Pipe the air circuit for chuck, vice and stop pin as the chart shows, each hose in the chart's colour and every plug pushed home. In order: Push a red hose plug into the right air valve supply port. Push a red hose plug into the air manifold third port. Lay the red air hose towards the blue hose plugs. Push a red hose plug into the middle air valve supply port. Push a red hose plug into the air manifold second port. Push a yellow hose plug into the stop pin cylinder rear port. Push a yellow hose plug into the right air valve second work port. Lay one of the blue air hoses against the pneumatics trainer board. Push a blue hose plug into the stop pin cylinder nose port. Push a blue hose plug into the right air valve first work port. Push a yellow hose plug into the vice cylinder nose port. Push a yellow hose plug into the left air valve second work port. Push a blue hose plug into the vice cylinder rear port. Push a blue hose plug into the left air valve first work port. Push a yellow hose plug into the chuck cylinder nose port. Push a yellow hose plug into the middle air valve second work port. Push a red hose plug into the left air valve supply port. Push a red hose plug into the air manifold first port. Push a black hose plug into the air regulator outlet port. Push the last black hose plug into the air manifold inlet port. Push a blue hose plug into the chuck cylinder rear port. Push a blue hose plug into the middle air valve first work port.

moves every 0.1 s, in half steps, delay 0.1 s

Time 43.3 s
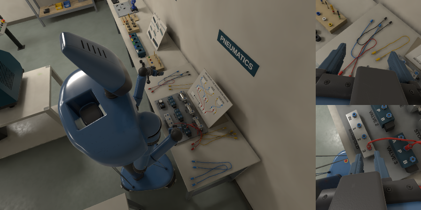C554 R501802410494577564600501508026e440785334 L474767533545564562581500442094e417789454

R500458500e500460500 L500458500e500460500
R499450498e503460503 L500450500e505458506
R500452500e503462503 L500450500e505458506
R500458500e501460502 L500458500e501460502
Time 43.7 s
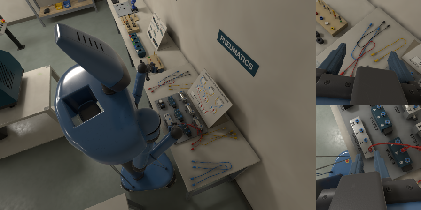C554 R501791410494576564600501508026e441776334 L474757533545564562581500442094e418780455

R500460500e500460500 L500460500e500460500
R500460500e500460500 L499460498e499460498
R500460500e500460500 L499460498e500460500
R500462500e500460500 L500462500e499462498
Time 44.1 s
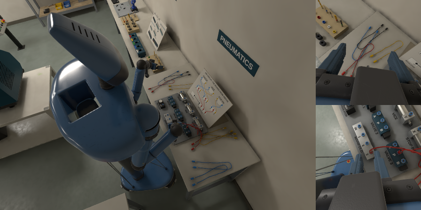C554 R501782410494577564600501508026e441767334 L474748533545564562581500442094e418771455

R500462500e499460498 L500462500e499460498
R500462500e499460498 L500462500e499460498
R500466500e496460498 L500466500e496462495
R500478500e495464497 L500478500e492468491
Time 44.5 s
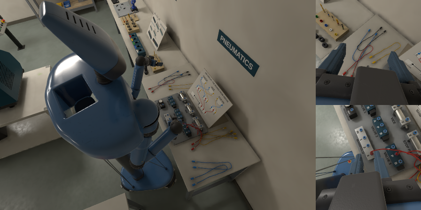C554 R501774410494577564600501508026e441758334 L474739533545564562581500442094e418762454

hold
hold
hold
hold
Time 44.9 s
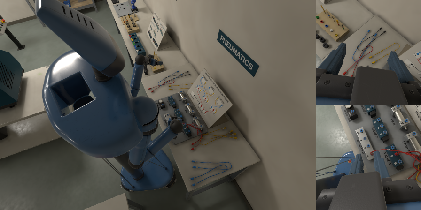C554 R501773410494577564600501508026e440756334 L474739533545564562581500442094e417760453

hold
R526500493496496493500
R552500487490490485500
R566502485482484476500
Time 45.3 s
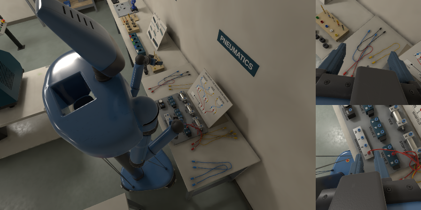C554 R507773409497579561599495512026e444758338 L474738533545564562581500442094e417760453

R571506484475478468500
R569508483471476467500
R564506482470474468500
R561506482468472469500
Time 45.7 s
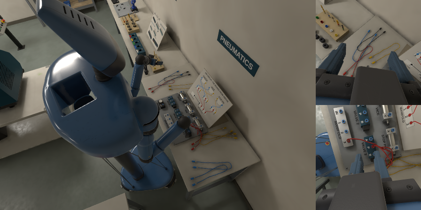C554 R522775405508589545591476533026e457761344 L474739533545564562581500442094e417760453

R564506482468474472500
R564506482465474475500
R567508482464472476500
R569508483465472477500
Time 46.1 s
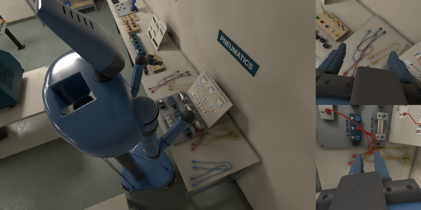C554 R537777401519595523576471558026e468762351 L474738533545564562581500442094e417760453

R570508480465472480500
R568508478462472483500
R570508480460472484500
R568510481460474487500
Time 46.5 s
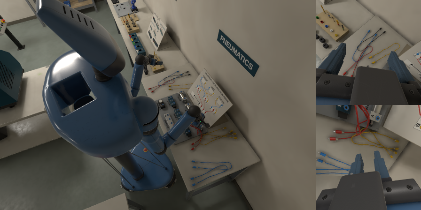C554 R552779397530595501557482580026e477761357 L474738533545564562581500442094e417760453

R565512481460476490500
R551514485468480493500
R532516491480488496500
R515512495492494497500
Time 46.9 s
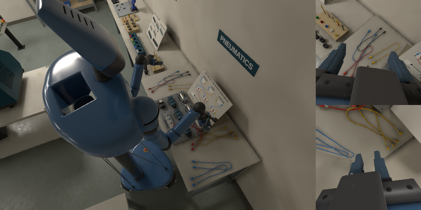C554 R564782394536592483544500590026e483760361 L474739533545564562581500442094e417760453

hold
hold
hold
R498500501500500500540
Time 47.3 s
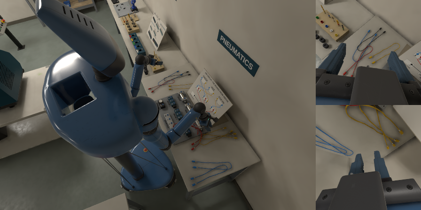C554 R564783394537591483543500590026e483760361 L474738533545564562581500442094e417760453

R500500500500500500540
R500500500500500500540
R500498500500500500540
R500498500500500500540
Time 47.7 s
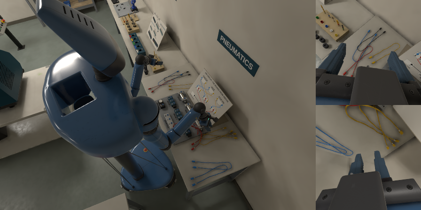C554 R564783394537591483543500590042e483760361 L474738533545564562581500442094e417760453

R500500500500500500540
R500500500500500500538
hold
hold
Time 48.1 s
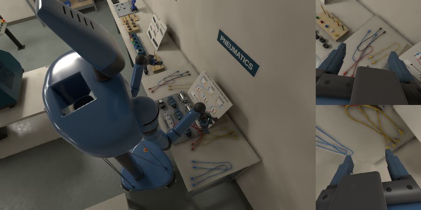C554 R564783394537591483543500590086e483760361 L474738533545564562581500442094e417760453

hold
hold
hold
B499503496
B494510482
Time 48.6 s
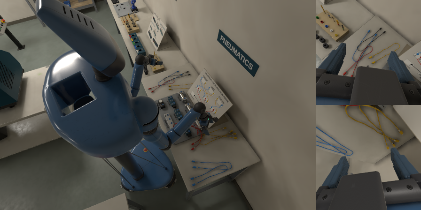C554 R564783394537591482543500590094e482760361 L475738533545564562581500441094e417760454

B487519465
B482526451
B480529444
B480530444
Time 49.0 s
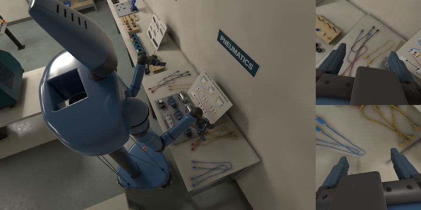C554 R552783379534591477555500583094e467760358 L483738529553564555572500431094e415760458

B483526452
B488518465
B495508483
hold
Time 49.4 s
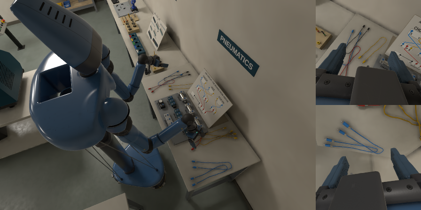C554 R541782369532591474564500577094e455760357 L488738526559564549564500423094e414760463

hold
hold
hold
hold
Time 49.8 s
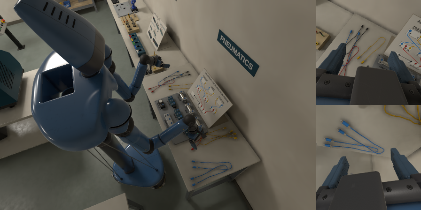C554 R542783368531591474564500577094e455760357 L490738525559564549564500423094e414760463

hold
hold
hold
hold
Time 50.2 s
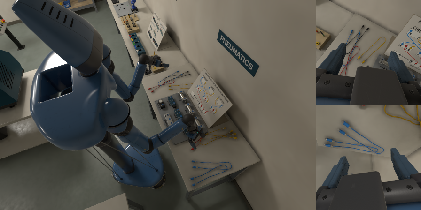C554 R542783369531591474564500577094e455760357 L489738526559564549564500423094e414760463

R502500527506496495460
R501498560512490487460
R499498588521482482460
R500500605527474482500
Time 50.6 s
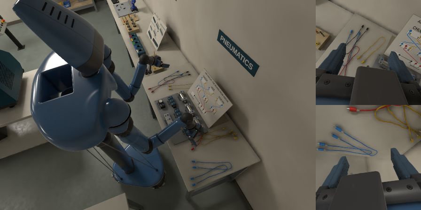C554 R542783380540590485557488581094e452761357 L489738526559564549564500423094e414760463

R503500614521470500500
R503502611511470522460
R505504595504474539460
R504508578498480547472
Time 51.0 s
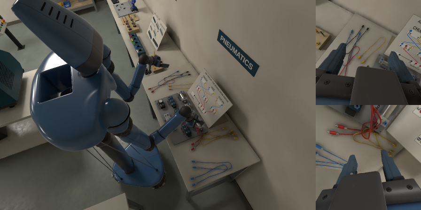C554 R542783404530596502541485590040e462758365 L489738526559564549564500423094e414760463

R501518562497484545500
R501532547497488539500
R498538525498494525500
R498536510499498511500
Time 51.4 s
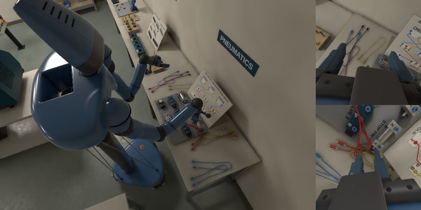C554 R543790415501600500535500594026e476751374 L490739526559564549564500423094e414760463

R498524501
hold
hold
hold
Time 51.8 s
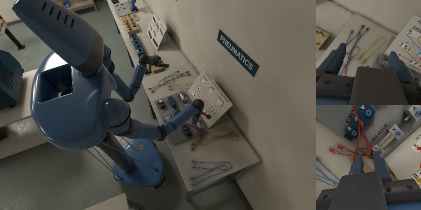C554 R542793415500600500535500594026e476750374 L489738526559564549564500423094e414760463

R503514500500500500493
R504530499
R503536497
R500536497
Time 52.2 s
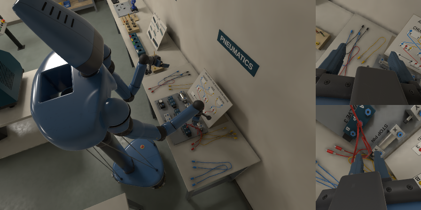C554 R543799415500600500535500594026e476751373 L489738526559564549564500423094e414760463

R499534498
R500530500
R500522500
R500514500
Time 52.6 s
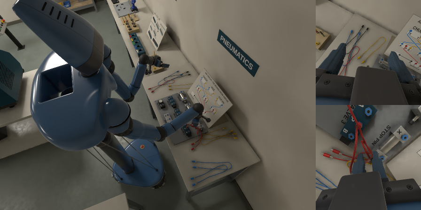C554 R543805415500600500535500594019e475751373 L489738526559564549564500423094e414760463

R500506500
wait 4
R499498498
hold
hold
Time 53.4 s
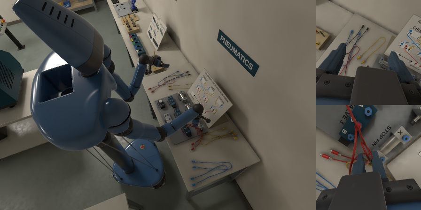C554 R543806414500600500535500594019e475751373 L489738526559564549564500423094e414760463

hold
R500500500500500500481
hold
hold
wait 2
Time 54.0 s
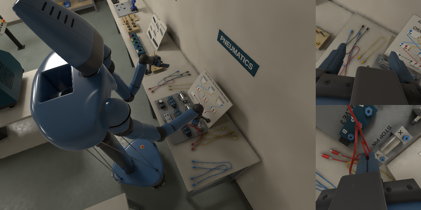C554 R543806414500600500535500594003e475751373 L489738526559564549564500423094e414760463

hold
hold
hold
R497544505
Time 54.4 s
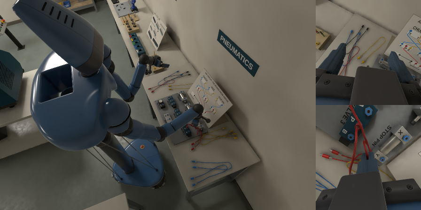C554 R543806414500600500535500594003e475751373 L489738526559564549564500423094e414760463

R492570509502500499500
R493490511503500492500
R493390511505502488500
R491398508505502485500
